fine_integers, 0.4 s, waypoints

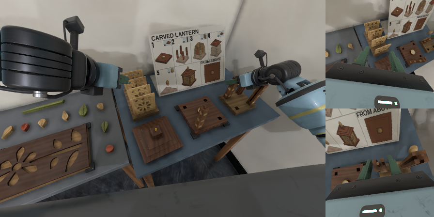R 622 -401 123, 67 20 -72, 27 -96 -1, 44. L 489 91 296, 68 -21 -70, -31 -95 -1, 55. Base. Head -7 52. Camera 168 -9 549, 61 -7 -79, -12 -99 0
62151,-40070,12338,-27832,-3785,-11318,4356,48869,9138,29584,27642,-4449,11556,5535,0,0,0,-1216,9078

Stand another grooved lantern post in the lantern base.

62281,-39974,12109,-27829,-3786,-11334,356,48850,9129,29595,27637,-4451,11558,5535,-3,0,0,-1212,9076
